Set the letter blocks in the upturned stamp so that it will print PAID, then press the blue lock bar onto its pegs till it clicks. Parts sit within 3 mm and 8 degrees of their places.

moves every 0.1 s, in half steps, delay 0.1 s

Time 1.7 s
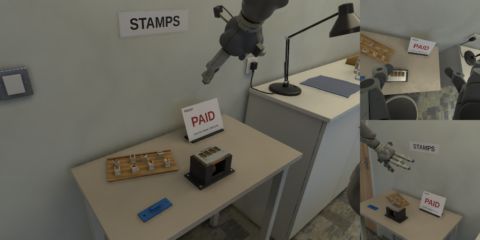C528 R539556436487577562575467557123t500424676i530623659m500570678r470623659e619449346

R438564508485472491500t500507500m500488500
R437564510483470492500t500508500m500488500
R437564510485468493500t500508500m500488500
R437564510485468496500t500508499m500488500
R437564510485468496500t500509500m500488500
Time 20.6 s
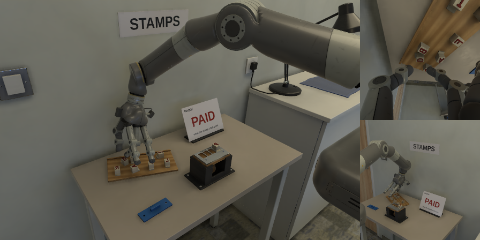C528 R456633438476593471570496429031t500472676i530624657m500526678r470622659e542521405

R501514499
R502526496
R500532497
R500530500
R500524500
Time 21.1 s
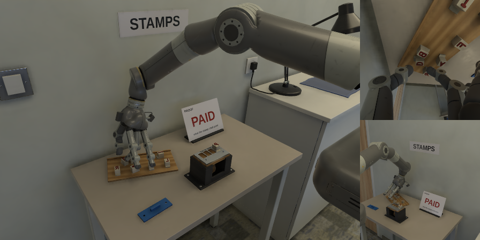C528 R456638437476593471570497429031t500472676i530624657m500526678r470622659e541524406

R500514500
hold
R500502500
hold
hold
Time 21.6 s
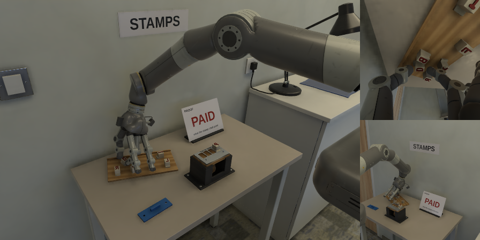C528 R456642437476593471570497429031t500472676i530624657m500526678r470622659e541527406

Rt500505500m500496500r500503498
Rm500495500
Rt500505500m500495500
Rt500505500m500495500
Rt500505500m500495500
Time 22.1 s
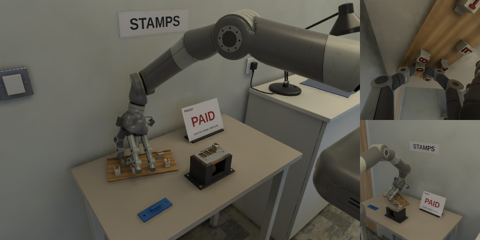C528 R456642437476593471570497429022t500476676i530624657m500521678r470624657e541527406

Rt500502499m500496499r500499501
Rt500504498i500494505m500492497r500494505
Rt500505497i500493506m500491496r500493506
R500498500t500507498i500492506m500491497r500492506
R500486500i500492506r500492506
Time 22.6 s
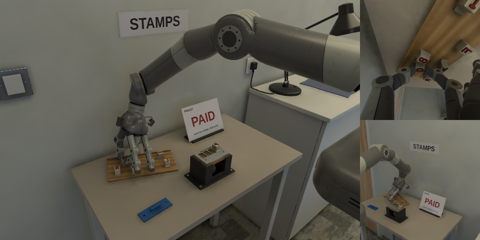C528 R456642437476593471570497429018t500478675i530619661m500519678r470619661e541527406

R501472499i500492506r500492506
R503452500501498501500i500492505r500492505
R506434500504490502500i500492505m500491497r500492505
R514424497513472502500i500492505r500492505
R527428493520454503500i500492505r500492505
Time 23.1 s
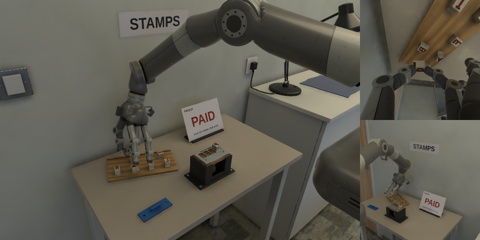C528 R457630437476593473575500433018t500479676i530607669m500519678r470607669e542519405

R537442492523442503500i500492505r500492505
R543458492524434502500i500492504r500492504
R545472492524432499500
R547480491523432498500
R551486490520432498500t500505498i500497501r500497501
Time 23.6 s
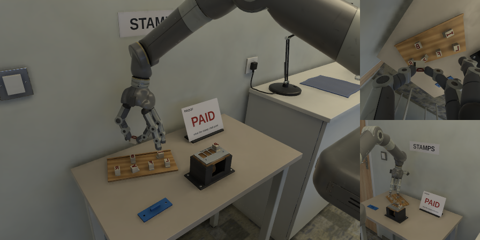C528 R468617435487598484599511488018t500479676i530597675m500519678r470597676e547501399

R553490491518432496500e521460491
R553494491519432493500e520464492
R551494490516432490500e519468488
R553494491513432490500e516470485
R553494491512432489500e516472485
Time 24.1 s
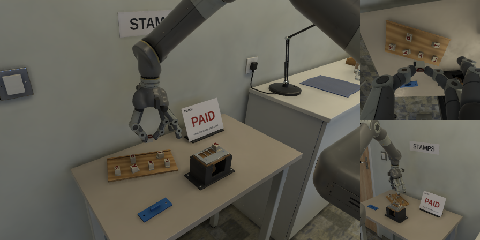C528 R483615433498600496585504553018t500479676i530594676m500519678r470594676e553489395

R553492491512432486500
R553494491510432485500
R551494490506432483500
R551494490505432482500
R553494491505432479500
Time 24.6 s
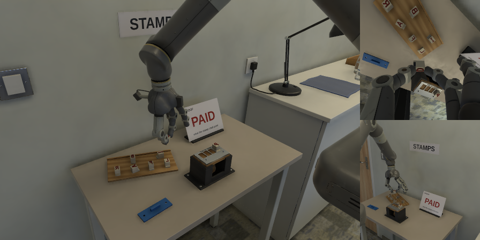C528 R497613430510599508532489594018t500479676i530594676m500519678r470594676e557481391

R554494490503432477500
R551494490500434477500
R554494490499434476500
R562494490499434473500
R567498489498440474500
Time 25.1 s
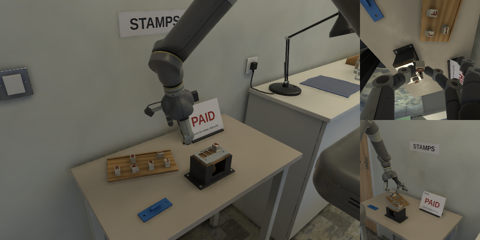C528 R513611428522596520465488593018t500479676i530594676m500519678r470594676e561475387

R561512491498458480500
R551530493497474486500
R530534496499488493500
R511530497e490512513
R504516499
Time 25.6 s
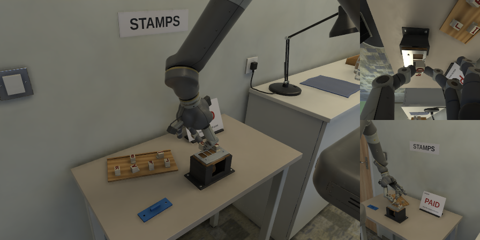C528 R526616426527593526438496578018t500479676i530594676m500519678r470594676e563474385

hold
R500500500
hold
hold
R499502499503498500500
